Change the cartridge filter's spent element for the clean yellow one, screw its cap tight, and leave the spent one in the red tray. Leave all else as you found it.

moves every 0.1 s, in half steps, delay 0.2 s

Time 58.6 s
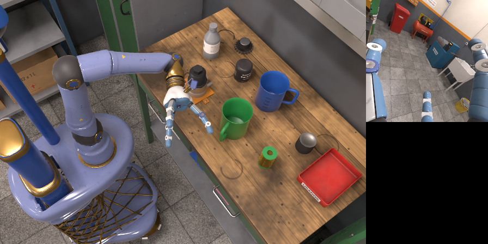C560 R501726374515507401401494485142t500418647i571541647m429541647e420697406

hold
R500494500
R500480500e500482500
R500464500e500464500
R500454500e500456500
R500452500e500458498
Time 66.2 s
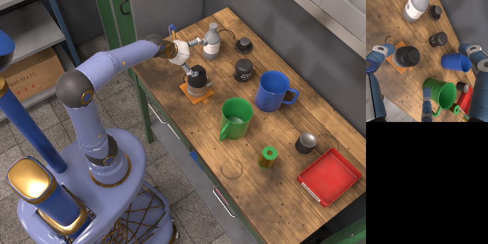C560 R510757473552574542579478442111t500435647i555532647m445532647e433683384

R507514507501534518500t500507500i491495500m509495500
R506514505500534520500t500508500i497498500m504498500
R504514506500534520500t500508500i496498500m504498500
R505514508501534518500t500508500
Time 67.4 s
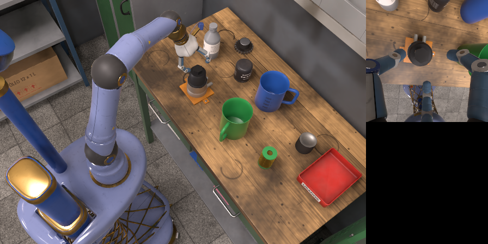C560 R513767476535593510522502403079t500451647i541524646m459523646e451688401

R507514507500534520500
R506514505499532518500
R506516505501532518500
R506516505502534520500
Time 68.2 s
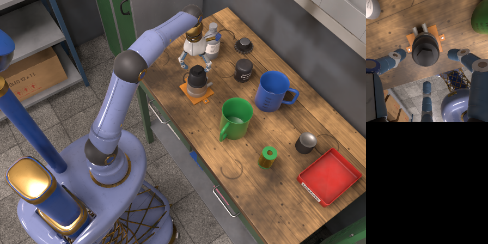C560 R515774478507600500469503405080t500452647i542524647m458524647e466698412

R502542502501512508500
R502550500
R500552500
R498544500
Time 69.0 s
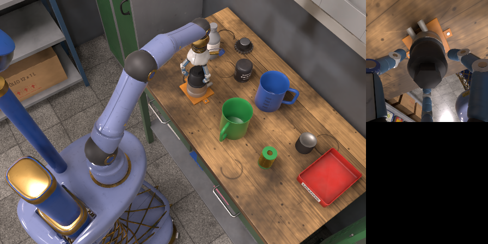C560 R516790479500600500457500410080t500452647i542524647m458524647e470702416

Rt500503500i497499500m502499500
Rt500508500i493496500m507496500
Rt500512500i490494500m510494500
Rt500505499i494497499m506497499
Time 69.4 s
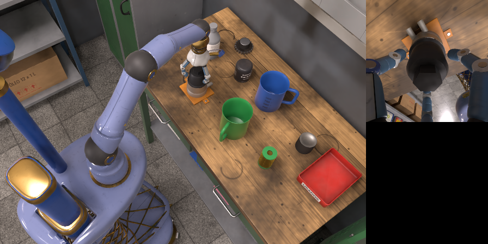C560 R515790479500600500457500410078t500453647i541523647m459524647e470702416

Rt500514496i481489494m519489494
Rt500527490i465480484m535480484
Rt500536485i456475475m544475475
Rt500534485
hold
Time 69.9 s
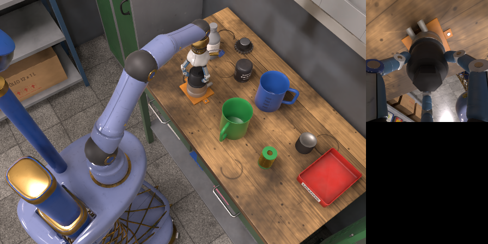C560 R515791479500600500457500410063t500462646i535520646m465520646e470702416

hold
Rt500533486
hold
R500496498
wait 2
R500496500500456500500
R500496500500412500500
R500496500500392500500
R500496498500390500500i460474476m546479475
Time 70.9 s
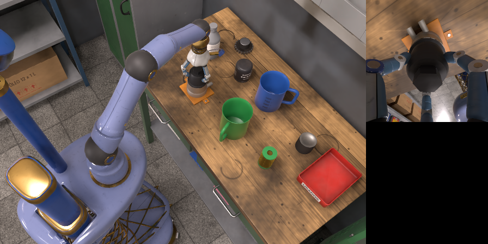C560 R516791479500600500477500403063t500462646i533522646m463518646e471702415

R500496498500390500500e521504482
R500496498500390500500
R502496498500390500500
R502496498500390500500
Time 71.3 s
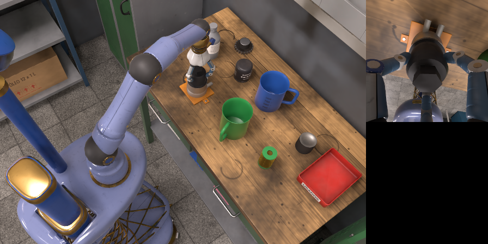C560 R515790479500600500555500417063t500462646i534520646m464519646e475703412

R502496498500392500500
R504496498500392500500e525510484
R504496498498392500500
R504496500498392500500m546479475
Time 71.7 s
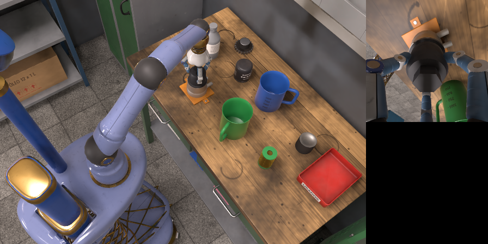C560 R515790479500600500599500483063t500461646i534520646m464519646e479705409

R504496500500390500500
R504496500500392500500e525512484
R504498500498392500500
R504498502498392500500
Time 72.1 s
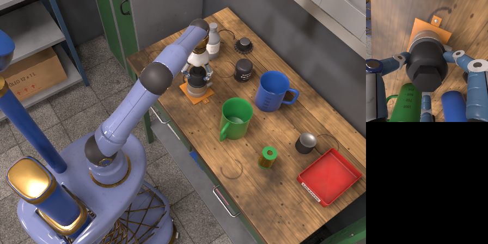C560 R515790479500600500580500560063t500461646i534519646m464519646e483707406

R504498502500392500500
R504498502500392500500e527520488
R504498502498390500500
R502498502498390500500
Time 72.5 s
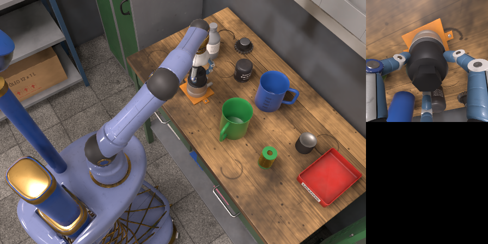C560 R515790478500600501512499599063t500461646i535519646m465520646e488710403

R502498502500390500500
R502498502500392500500i456478475m543477475e525524492
R502498502498392500500
R500498502498390500500
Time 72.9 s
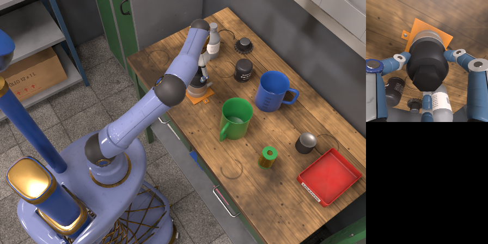C560 R515790478500600501436499577063t500461646i536519646m466521646e493715401

R500498502500390498500e522524494
R500498502500392500500
R500498502500392500500
R500498502500390500500
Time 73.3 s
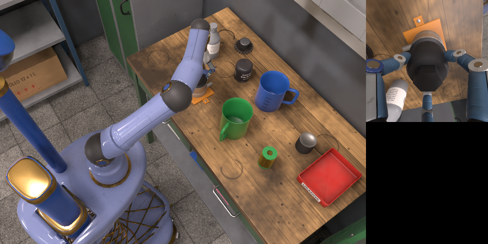C560 R516790478500600500401500516063t500462646i536519646m466521646e497718399

R500498500500392498500e518526497
R500498500500392498500t500533487i455478475m543476475
R500500500500392500500
R500500500500398500500t500525491i464482484m535481484
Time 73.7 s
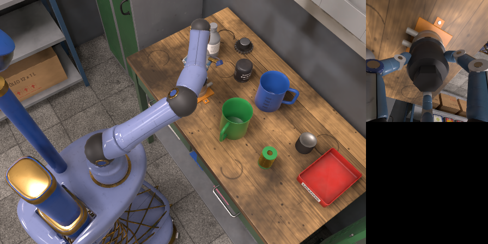C560 R516789479500600500420500440063t500462645i536519646m466521646e501724398

R500500500500432500500t500509498i487493497m513493497e510516499
R500500500500470500500t500499500i501499500m501501500
Rt500499500i502500500m500501500
Rt500498500i502500500m500501500
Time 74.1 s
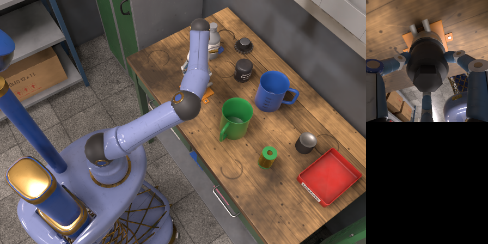C560 R516789479499600500478500402065t500461646i535521646m464520646e504728398

Rt500498500i502500500m500501500
Rt500495500i504502500m498502500
Rm497502500
Ri502502500
Rm499501500
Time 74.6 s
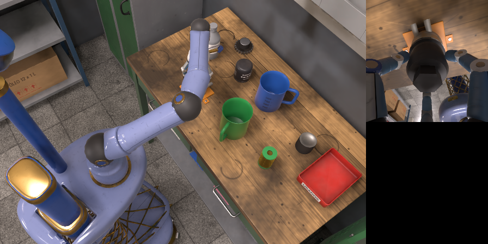C560 R516789479500600500480500402071t500457646i539521646m462522646e504728398

R500500500t500499500
Rt500499501
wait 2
R500500500500544500500
R500500500500590498500e490482501
R498498500500608498500
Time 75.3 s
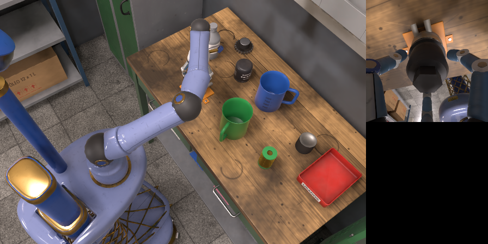C560 R516790479500600500476500403077t500453647i540523646m460524646e503727398

R500500500500608500500
R500498500502610500500
R500498500502608500500e484478501
R500498498500608500500
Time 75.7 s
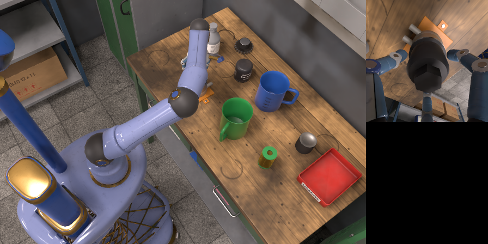C560 R516790479500600500414500449077t500453647i540523646m460524646e500722399

R500500500500610500500
R500498500500610500500
R500498500502608500500e482480505
R500498500500608500500
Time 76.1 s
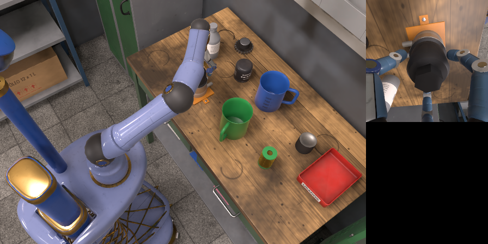C560 R515790479500600500402500518077t500453647i540523646m460524646e497718400

R500500500500610500500
R500498500500610498500
R500498500500608500500e481482508
R500500498502608500500
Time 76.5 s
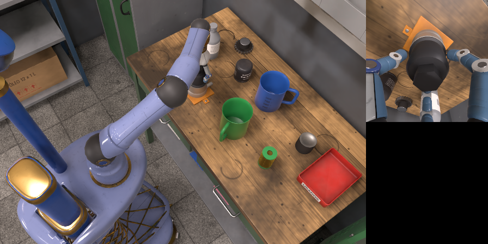C560 R515790479500600500454500589077t500453647i540523646m460524646e491712403

R502500500502608500500
R500498500500610500500
R500498500500610500500e479488512
R500500498500608500500
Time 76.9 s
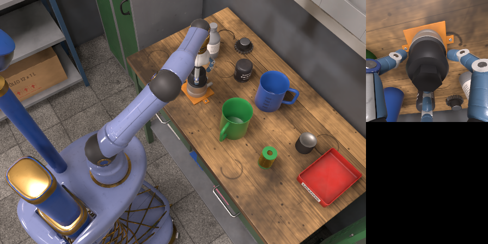C560 R516790479500600500523500597077t500453647i540523646m460524646e487709404

R500500500502608500500
R500498500502610498500
R500498500500610500500e481490512
R500498500500608500500
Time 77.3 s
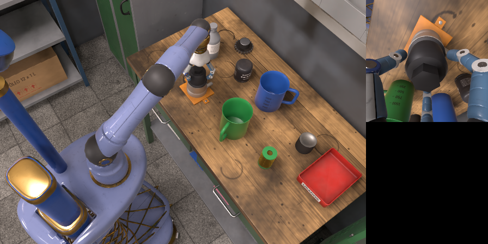C560 R516790479500600500591500541077t500453647i540523646m460524646e481706408

R500500500500608500500
R498500500500608498500
R500498500502608498500
R500498500502608500500e485494507
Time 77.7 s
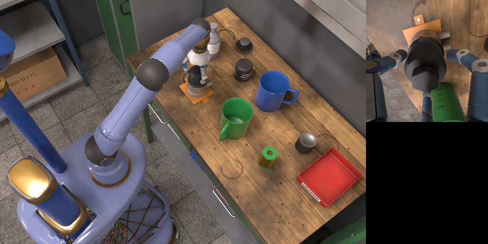C560 R516790479500600500592500461077t500453647i540523646m460524646e477704411

R500498498500610500500
R500500498500608500500
R498500500500608500500
R500498500500608500500
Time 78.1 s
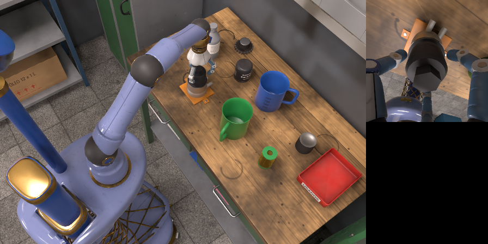C560 R516790479500600500535500406077t500453647i540523646m460524646e473703414

R500498500500602498500t500503500i498499500m502498500e487496509
R500500500500568498500t500508500i493496500m507495500
R500500500500528500500t500503500i496498500m504497500
R500500500t500515496i481489495m519489495
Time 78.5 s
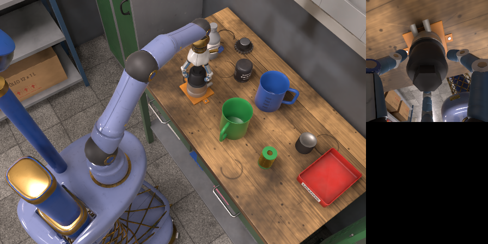C560 R515789479500600500462500408075t500455647i540523646m461523646e470702416

Rt500527491i467481486m534480486
R500500500500500500500t500536485i457476476m544474475
hold
R500498500500492500500t500534486
